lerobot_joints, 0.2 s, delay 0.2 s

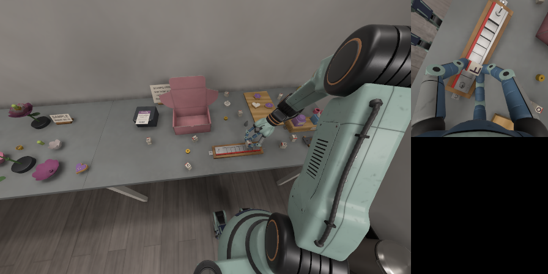R joints 23 32 110 34 53 -49, 392 -61 80, -9 48 -87, 100 3 -9, 17, tips 0 -32 147, 7 6 147, -7 6 146. Torso joints 283. Base. Head -6 57. Camera 42 203 700, 54 -5 -84, -10 -100 0
{"j1.pos": 22.5, "j2.pos": 31.9, "j3.pos": 110.4, "j4.pos": 34.1, "j5.pos": 53.4, "j6.pos": -49.3, "grip.pos": 12, "thumb_x.pos": 0.0, "thumb_y.pos": -31.7, "thumb_z.pos": 147.5, "index_x.pos": 6.6, "index_y.pos": 6.1, "index_z.pos": 146.6, "middle_x.pos": -7.0, "middle_y.pos": 5.5, "middle_z.pos": 146.4, "t1.pos": 282.8, "forward.pos": 0.0, "left.pos": 0.0, "turn_left.pos": 0.0, "pan.pos": -5.6, "tilt.pos": 57.4}

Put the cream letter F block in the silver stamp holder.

{"j1.pos": 23.1, "j2.pos": 32.1, "j3.pos": 114.3, "j4.pos": 40.3, "j5.pos": 47.0, "j6.pos": -58.2, "grip.pos": 1, "thumb_x.pos": 0.0, "thumb_y.pos": -22.1, "thumb_z.pos": 144.7, "index_x.pos": 3.7, "index_y.pos": 0.5, "index_z.pos": 144.3, "middle_x.pos": -3.0, "middle_y.pos": -0.5, "middle_z.pos": 143.4, "t1.pos": 282.8, "forward.pos": 0.1, "left.pos": -0.1, "turn_left.pos": 0.0, "pan.pos": -5.6, "tilt.pos": 57.4}
